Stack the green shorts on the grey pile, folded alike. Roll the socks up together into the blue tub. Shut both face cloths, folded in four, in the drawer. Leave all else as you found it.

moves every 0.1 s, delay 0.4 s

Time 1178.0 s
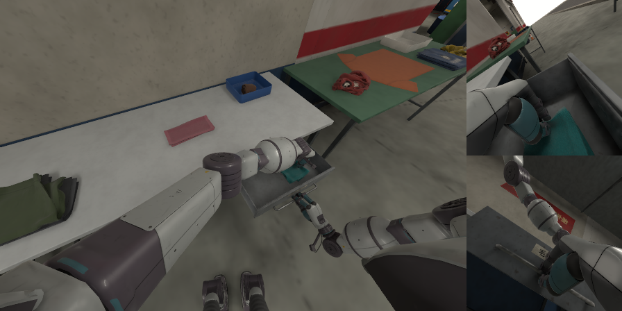C555 R583705321458540581482409536000t522550652i531564654m506563653e646603267 L603705373500600500421500438003t521458653i530435656m506433654e491608304 E494554

Li500501500
Lt500499500
hold
Li500501500
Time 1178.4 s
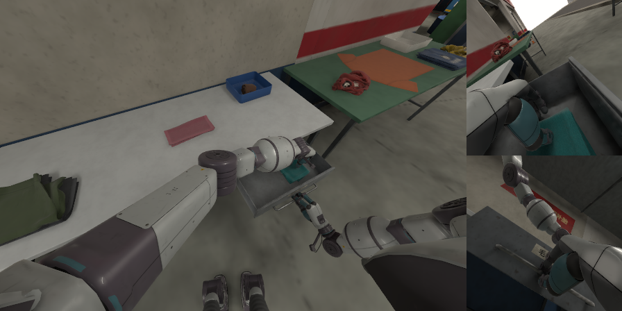C555 R583705321458540581482409536000t522550652i531564654m506563653e646603267 L603703374502600502421503439038t521471653i530412654m506413655e487607306 E494554

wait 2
L500493499
L500486499500501500500
L500482500500502500500
L499482500500502500500
L499480499500502500500
L498479497500503500500
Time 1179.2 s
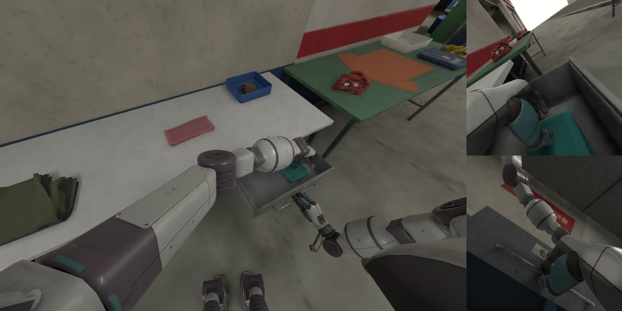C555 R583705321458540581482409536000t522550652i531564654m506563653e646603267 L603702373503600502421503439036t521471653i530414654m506413654e486607306 E494554

L494479492500504500500
L487480488500505501500
L481484483499505501500e468503506
L477488482498504501500e466509502
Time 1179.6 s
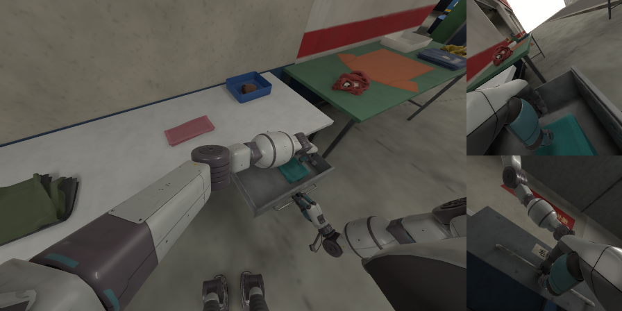C555 R583705321458540581482409536000t522550652i531564654m506563653e646603267 L603694373503600502419503442036t521471653i530414654m506413654e482605309 E494554

L478493482499504501500
L481497484499504501500
L484498486499503501500
L485499488499502501500
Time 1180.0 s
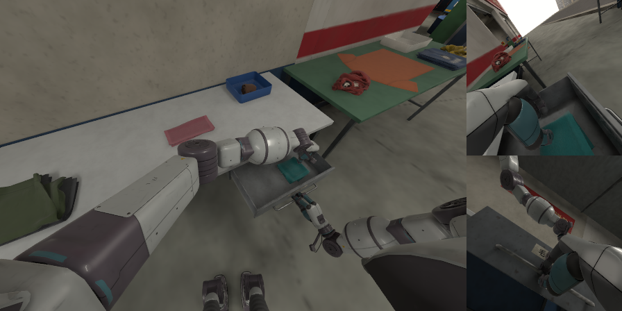C555 R583705321458540581482409536000t522550652i531564654m506563653e646603267 L598686369502600502415503447036t521471653i530414654m506413654e471604313 E494554

L487500489499502501500
L489500491
L494500495
L498500498
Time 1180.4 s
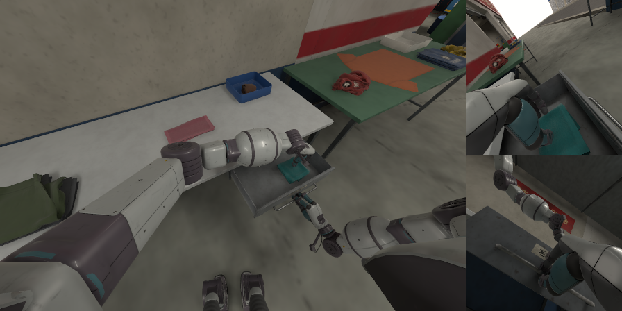C555 R583705321458540581482409536000t522550652i531564654m506563653e646603267 L589683362501600501412502452036t521471653i530414654m506414654e459607314 E494554

hold
hold
L495500497499501501500
L490502494
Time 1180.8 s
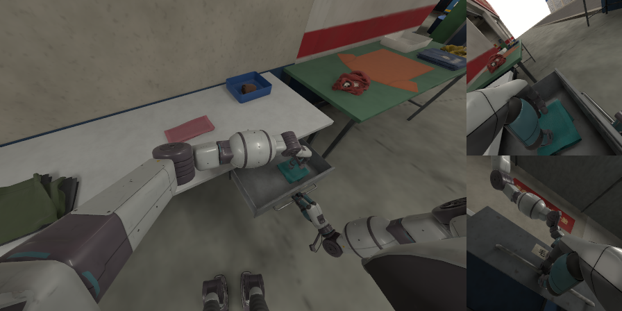C555 R583705321458541581482409536000t522550652i531564654m506563653e646603267 L585684359500600501412501453036t521471653i530414654m506414654e453607314 E494554

L486504492499501501500
L484507490499501502500e486500500
L483508490499501502500e485500500
L482511489499501502500e485503498
L481515489498501502500e485505496
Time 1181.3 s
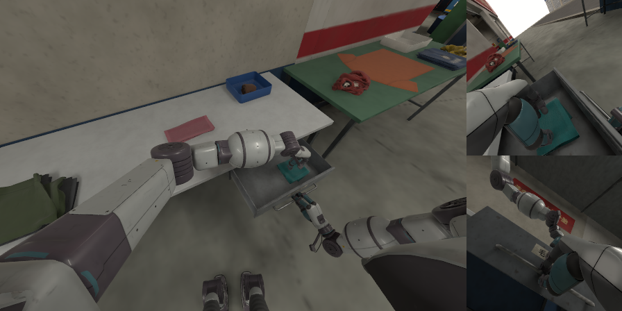C555 R583705321458540581482409536000t522550652i531564654m506563653e646603267 L582684358499600500411499454036t521471653i530414654m506414654e451607314 E494554

L482516489499501502500
L483519491
L486521491
L490520494
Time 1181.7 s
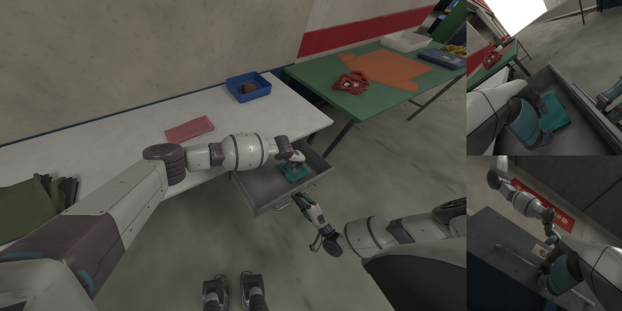C555 R583705321458540581482409536000t522550652i531564654m506563653e646603267 L575688353497600499411496455036t521471653i530414654m506414654e445608313 E494554

L496518497
L499515499
L500513499
L500507499
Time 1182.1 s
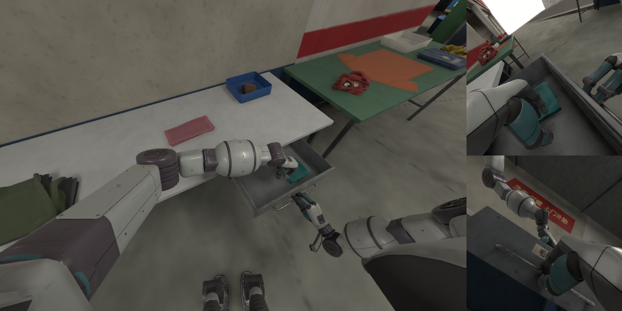C555 R583705321458541581482409536000t522550652i531564654m506563653e646603267 L568696349495600498410495456036t521471653i530414654m506414654e439612311 E494554

hold
L500499500500500500500
hold
hold
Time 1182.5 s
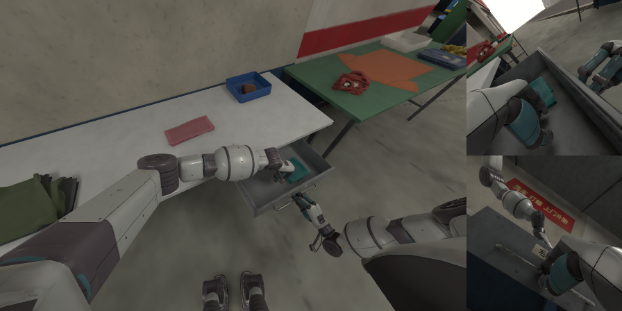C555 R583705321458541581482409536000t522550652i531564654m506563653e646603267 L566703349495600498410494456036t521471653i530414654m506414654e439615308 E494554

hold
L500501499
L500502499
L500503499
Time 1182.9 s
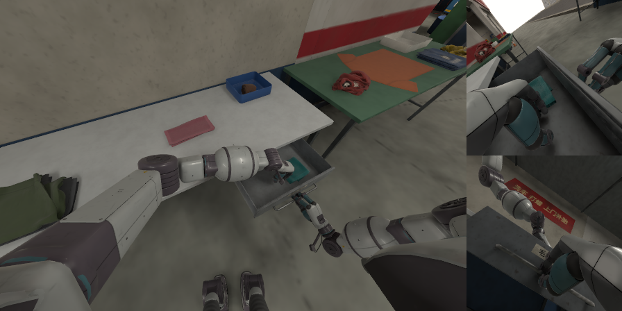C555 R583705321458541581482409536000t522550652i531564654m506563653e646603267 L566704349495600497410494456036t521471653i530414654m506414654e440615308 E494554

L500503500
L500504500
L500503499e502498502
L500503499e501498502
L500503500
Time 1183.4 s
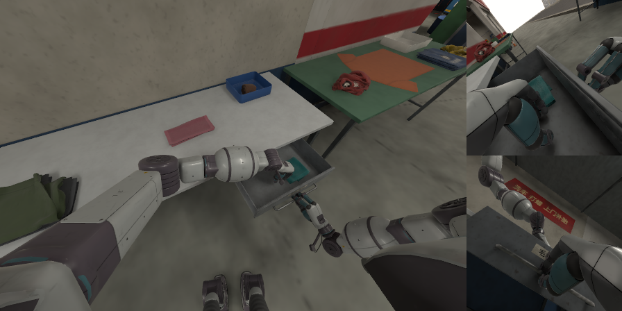C555 R583705321458541581482409536000t522550652i531564654m506563653e646603267 L567705349495600497410494456036t521471653i530414654m506414654e440616308 E494554

L500504500
L500502500
L500502499
L500503499
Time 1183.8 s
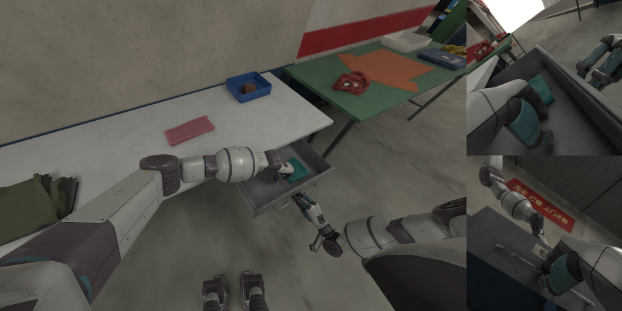C555 R583705321458541581482409536000t522550652i531564654m506563653e646603267 L567706349495600497410494456036t521471653i530414654m506414654e441615308 E494554

L500503500
L500503500
L500503499
R500500500500500500500 L500500499
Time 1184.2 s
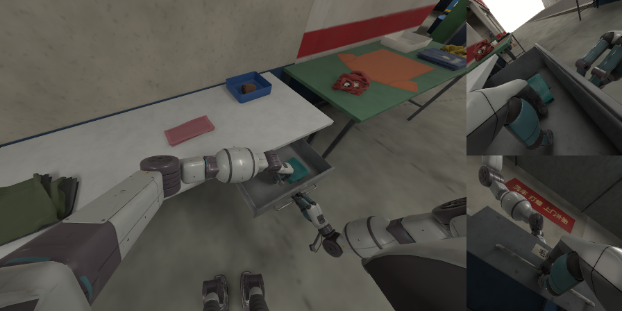C555 R583705321458541581482409536000t522550652i531564654m506563653e646603267 L566708349495600497410494456036t521471653i530414654m506414654e441616308 E494554

hold
R501499499t505532485m501494496
hold
hold
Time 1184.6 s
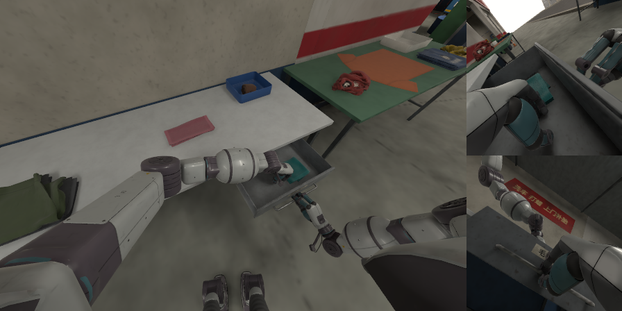C555 R583705321458540581482409536000t522551652i531564654m506563653e646603267 L567708349495600498410495456036t521471653i530414654m506414654e441617307 E494554

hold
L502499501
L504498502500499500500
L505498502500498500500
L506499502500498500500
L508499503500498500500
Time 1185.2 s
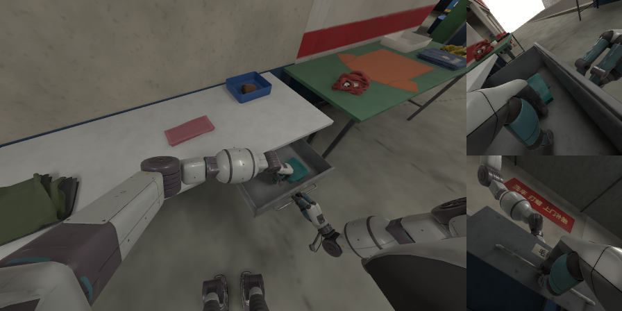C555 R582705321458540581482409536000t522551652i531563654m507562652e646603267 L567708349495600497410494456036t521471653i530414654m506414654e441617308 E494554

L509499504501498500500
L509500505501497500500
L508500505500497500500
L508499504500498500500
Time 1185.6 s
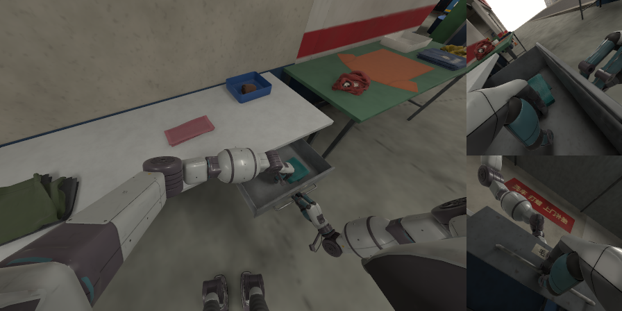C555 R582705321458540581482409536000t522551652i531563654m507562652e646603267 L568708350495600497411494454036t521471653i530414654m506414654e443617307 E494554

L507499504500498500500
L506500503500498500500
L505500502e505506495
L503500501501499500500
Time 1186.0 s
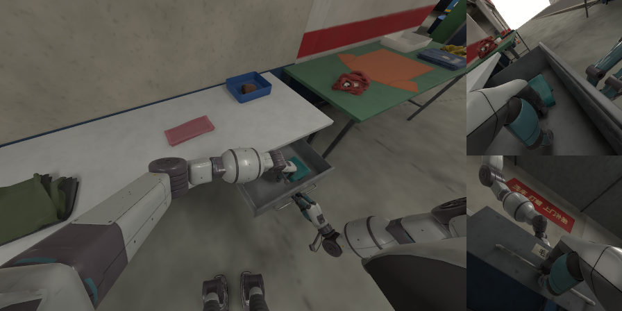C555 R582705321458540581482409536000t522551652i531563654m507562652e646603267 L572708352495600497413495451036t521471653i530414654m506414654e448618307 E494554

hold
L500499500
hold
hold
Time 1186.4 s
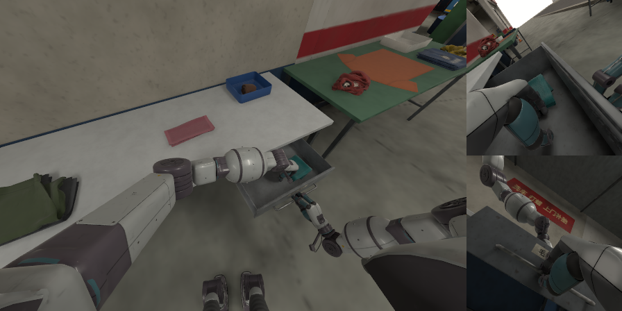C555 R582705321458540581482409536000t522551652i531563654m507562652e646603267 L575708353495600497414494449036t521471653i530414654m506414654e451619306 E494554

hold
L497497497500500499500t500504500i500496500m500496500
L495493496501500498500i500495500
L496490496502500497500
L499488497502500496500
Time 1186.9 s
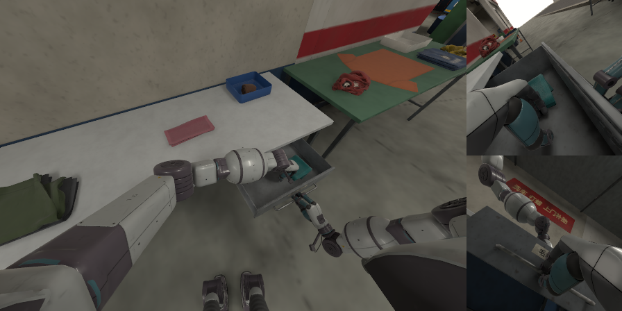C555 R582705321458540581482409536000t522551652i531563654m507562652e646603267 L575708353495600497415495448036t521471653i530414654m506414654e451619305 E494554

L504485500502500496500
L510484503502500496500
L515488507503501495500
L517495508503501495500
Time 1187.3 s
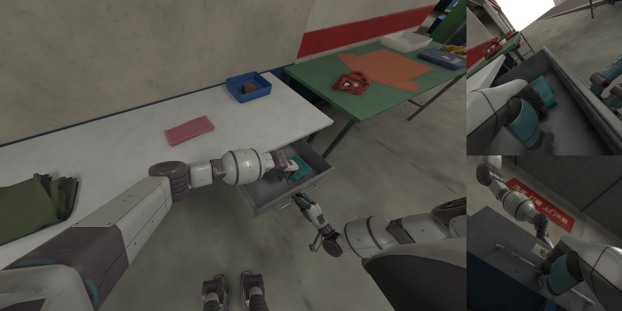C555 R582705321458540581482409536000t522551652i531563654m507562652e646603267 L574705352498600499415498448044t521474653i530410654m506410654e447620305 E494554

L517499508503501495500
L516500507503501496500
L511504506502501497500e510499500
Rt506532485i497477489m500495498 L507508503
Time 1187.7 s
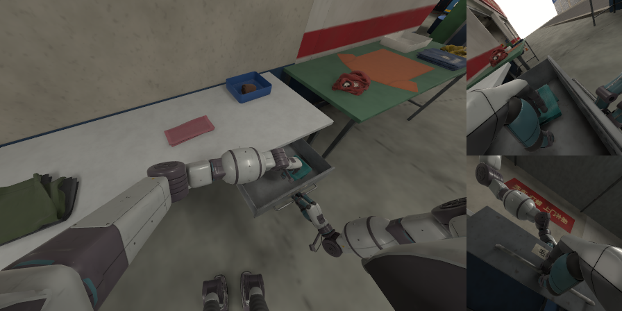C555 R582705321458540581482409536000t522551652i531563654m507562652e646603267 L579699354506600503414506449045t521475653i530409654m506410654e446620305 E494554

L504511502
L502511501
L500507500
hold
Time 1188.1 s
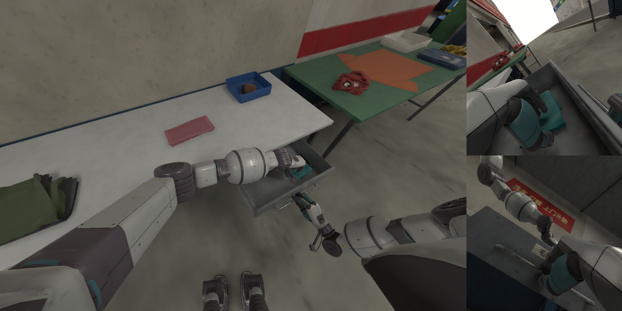C555 R582705321458540581482409536000t522551652i531563654m507562652e646603267 L585700357511599506414512450045t521475653i530409654m506410654e451621304 E494554

L500500500
hold
hold
hold
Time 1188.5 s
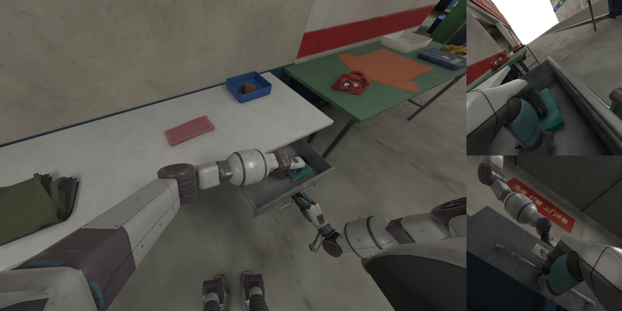C555 R582705321458541581482409536000t522551652i530564654m506562653e646603267 L586704357511599506414512450045t521475653i530409654m506410654e454621303 E494554

L500503500
L501508500
L501510500
L501507500
L500504500
L500502500m500499501
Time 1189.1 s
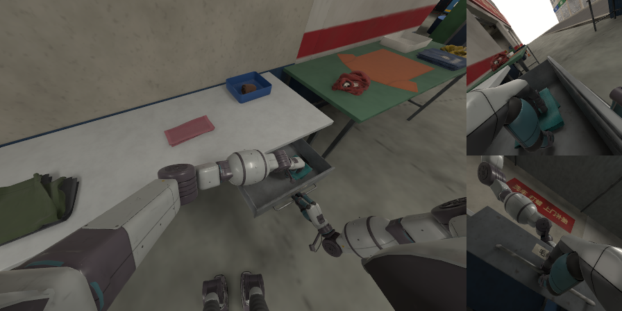C555 R582705321458541581482409536000t522551652i530564654m506562653e646603267 L586705358511599506414512450045t521475653i530409654m506410654e454622303 E494554

hold
hold
L500502500m500498501
hold
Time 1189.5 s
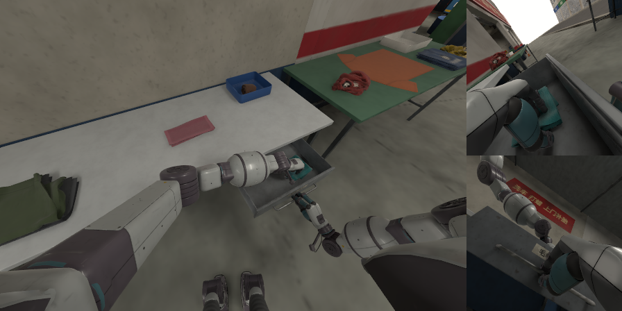C555 R582705321458541581482409536000t522551652i530564654m506562653e646603267 L586707358511599506414512450044t521475653i530409654m506410654e455623302 E494554

Li500500501
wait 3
Lt500498500i500503500m500501500
Lt500495500i500507499m500505500
hold
Lt500496500i500507499m500505500
Lt500496500i500505500m500505500
Li500504500
Lt500496500i500504500m500504500
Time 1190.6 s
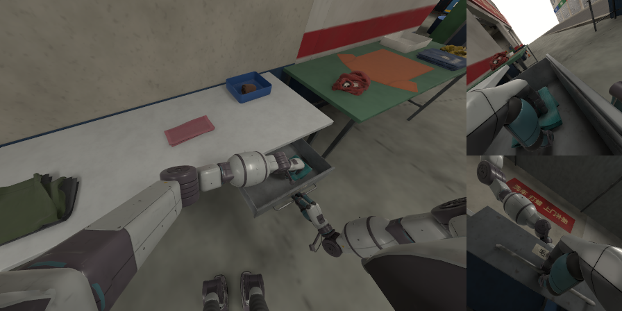C555 R582705321458541581482409536000t522551652i530564654m506562653e646603267 L587707358511599506414513450038t521472653i530413655m506413654e455623302 E494554

Lt500496500i500505500m500504500
Lt500496500i500505500m500504500
Lt500496500i500505500m500504500
L499502500t500496500i500506500m500504501
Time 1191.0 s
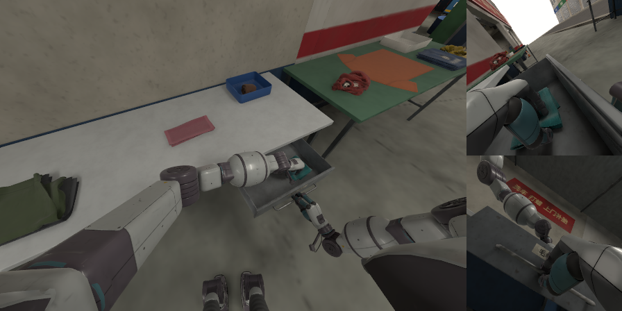C555 R582705321458541581482409536000t522551652i530564654m506562653e646603267 L587707358512599506414513450029t522467653i530418655m506418654e455623302 E494554

Lt500496500i500506500m500504501
Lt500496500i500507499m500505500
Lt500496500i500507499m500506500
Lt500495500i500507500m500505500
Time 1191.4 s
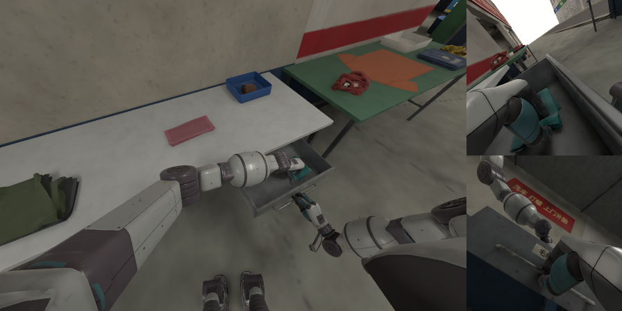C555 R582705321458541581482409536000t522551652i530564654m506562653e646603267 L587707358512599506414513450020t522463653i530423655m506422654e455623302 E494554

Lt500495500i500506500m500505500
L498502499t500494500i500502499m500505500
Lt500497499m500505500
Lm500506500
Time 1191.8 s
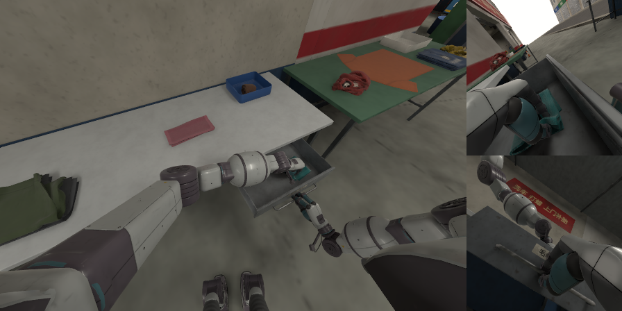C555 R582705321458541581482409536000t522551652i530564654m506562653e646603267 L587707358511599506414513450011t522459653i530428655m506427654e456623302 E494554

Lt500495499i500503499m500501499
Lt501482495i499511496m500504497
Lt503469489i499519493m501508495
Lt505461483i499526489m501512494
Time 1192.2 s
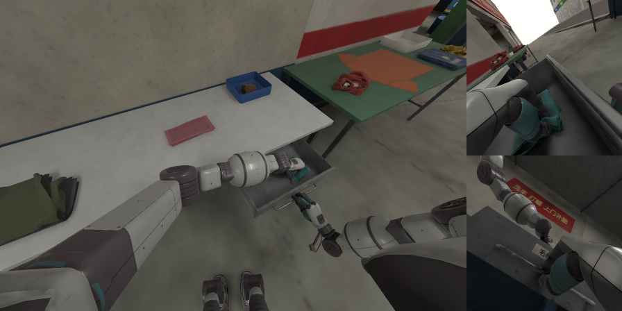C555 R582705321458541581482409536000t522551652i530564654m506562653e646603267 L587706358511599506414513450006t521458654i530429655m506432655e455623302 E494554

hold
Lt506463483
Lt506462483i500524489
Lm501512495
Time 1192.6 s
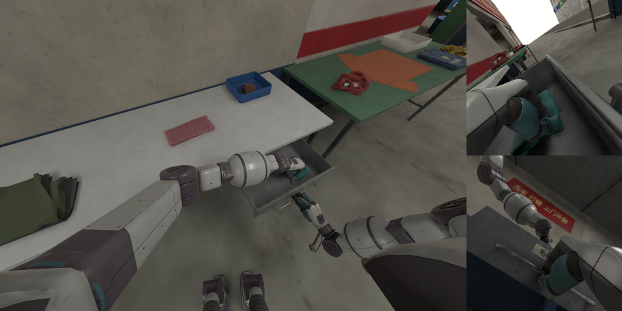C555 R582705321458541581482409536000t522551652i530564654m506562653e646603267 L587707358511599506414513450001t520454653i530432655m506434654e455623302 E494554

Lm501512494
Li499525489
hold
L499502500
Li499525488m501513494
Lt506461482
hold
L499503500
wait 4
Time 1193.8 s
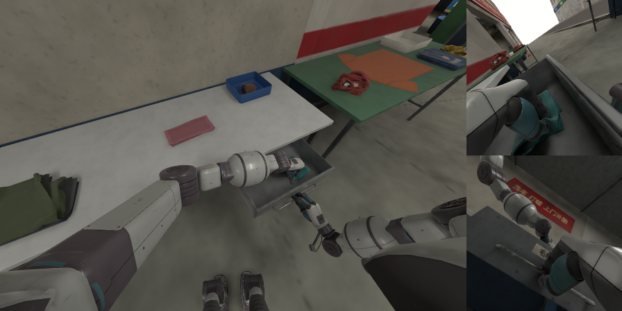C555 R582705321458541581482409536000t522551652i530564654m506562653e646603267 L586707358511599506414513450000t521454654i531433655m507434654e455622303 E494554

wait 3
L500498500
L500495500
L500493500500499501500
L501490500
L503488501
L505488502
L505491502
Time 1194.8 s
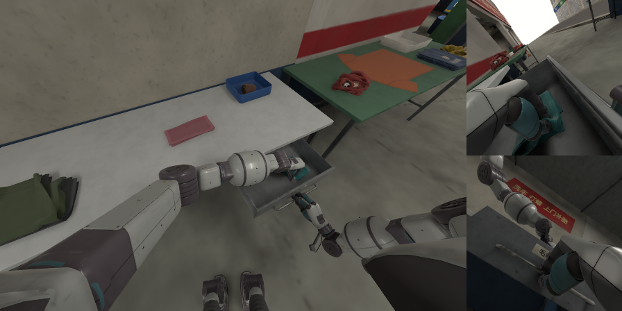C555 R582705321458541581482409536000t522551652i530564654m506562653e646603267 L586705358511599506414512450000t521454654i531433655m507434655e455622303 E494554

L505494502
L503497502
hold
hold
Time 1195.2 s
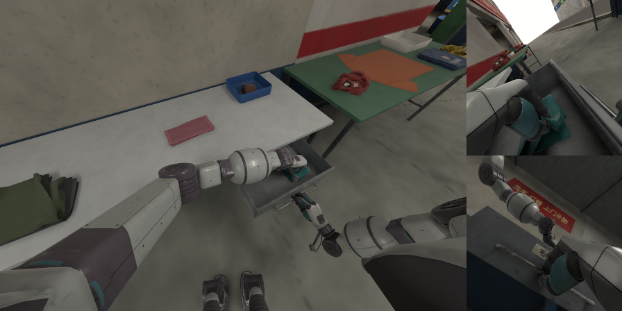C555 R582705321458541581482409536000t522551652i530564654m506562653e646603267 L588700358510599506415512450000t521454654i531433655m507434655e455621304 E494554

hold
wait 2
L499501500
hold
hold
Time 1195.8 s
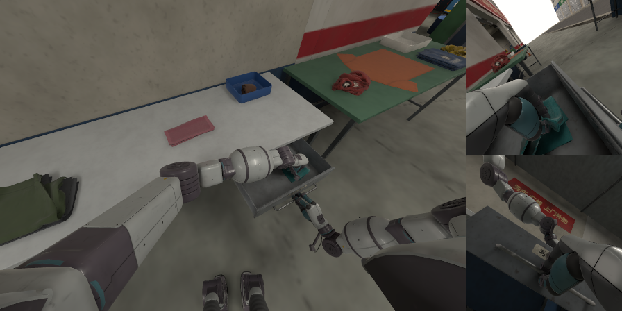C555 R582705321458541581482409536000t522551652i530564654m506562653e646603267 L589699359510599506415512449000t521454654i531433655m507434655e456620304 E494554

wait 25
L502501501
L504503502
L505505502
L504506501501501500500
L503508501
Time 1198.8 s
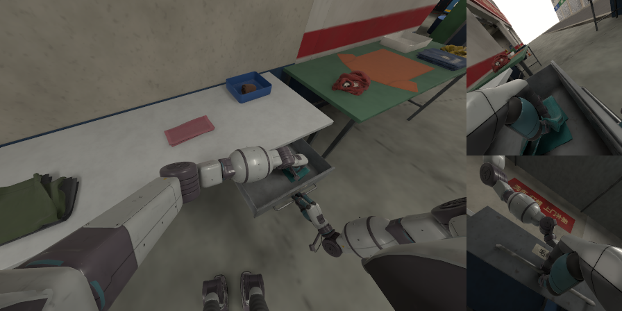C555 R582705321458541581482409536000t522551652i530564654m506562653e646603267 L588699359510599506415512449000t521454654i531433655m507434655e456620304 E494554

L501509500
L500508499
L499507500
L500504500
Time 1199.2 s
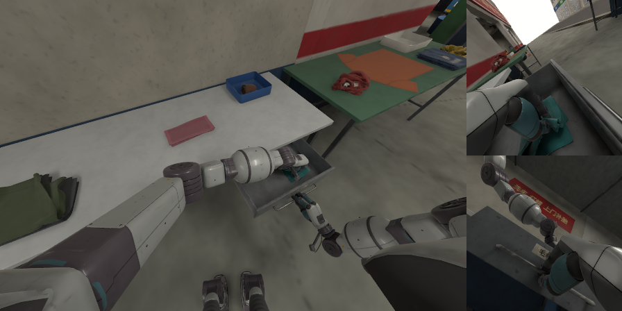C555 R582705321458541581482409536000t522551652i530564654m506562653e646603267 L590702360510599507414512450000t521454654i531433655m507435655e458620304 E494554

hold
hold
L498501499
L497501498t504469487i498518492m499507496
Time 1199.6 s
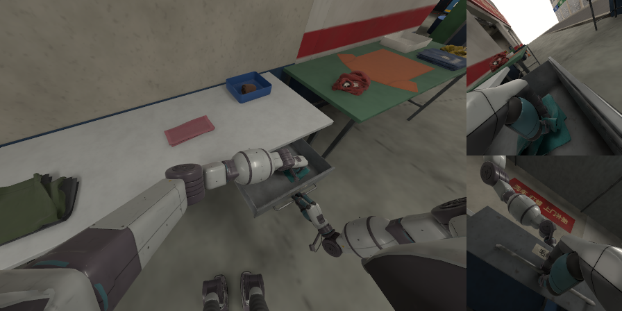C555 R582705321458541581482409536000t522551652i530564654m506562653e646603267 L590705360510599507414512450000t521454654i531433655m507434655e460621303 E494554

L497501498t502494496i499497498m498491499
L497501499t501518500i500479500m499478500
L497501499t501525501i501480500m500474501
L497500499499500500500t501527501i501476500m500478501
L497500498t500512500i500488500m500489500
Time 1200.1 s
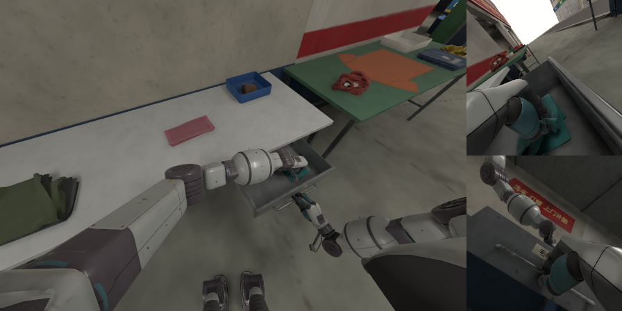C555 R582705321458541581482409536000t522551652i530564654m506562653e646603267 L590705360510599507414512450000t520454653i530433655m507434655e459621303 E494554

Lt500502500i500496500m500498500
L498500498t500498500
L497499498
L497500498
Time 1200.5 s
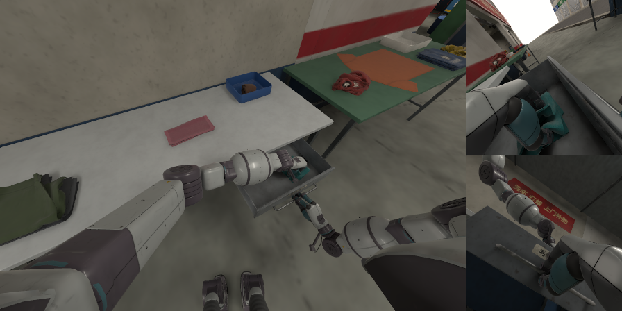C555 R582705321458541581482409536000t522551652i530564654m506562653e646603267 L589705359510599506414512450046t521476654i530411654m506408655e458622303 E494554

L497500498
L497500498e496499502
L497500499e496498502
L497500499
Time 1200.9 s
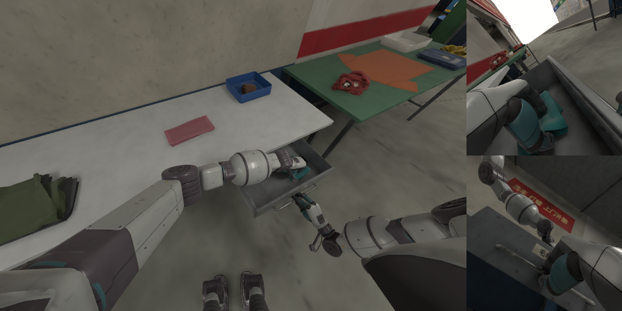C555 R582705321458541581482409536000t522551652i530564654m506562653e646603267 L588705358510599506414512450051t522478653i530406654m506406655e457622302 E494554

L498499498
L498500497
L498500498
L498500499
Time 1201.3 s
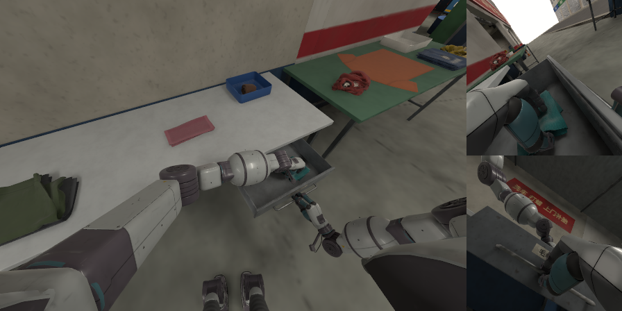C555 R582705321458541581482409536000t522551652i530564654m506562653e646603267 L586705358510599506414512450051t522478653i530406654m506406655e455622303 E494554

hold
hold
hold
L500495500
